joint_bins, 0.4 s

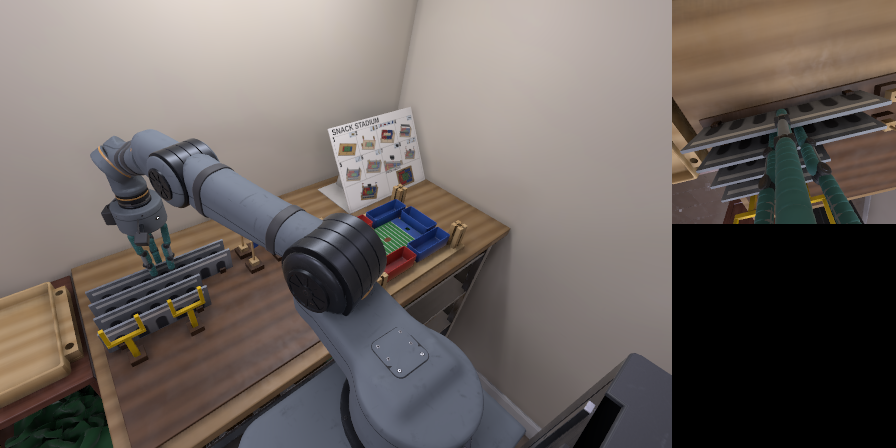R joints 3 -20 79 34 -23 79 -35, 709 145 79, 0 0 -100, 50 -87 0, 32. Torso joints 914. Base. Camera -5 188 719, 59 -51 -63, -61 -79 6

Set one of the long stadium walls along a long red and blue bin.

127 129 130 127 128 127 128 64 128 128 128 128
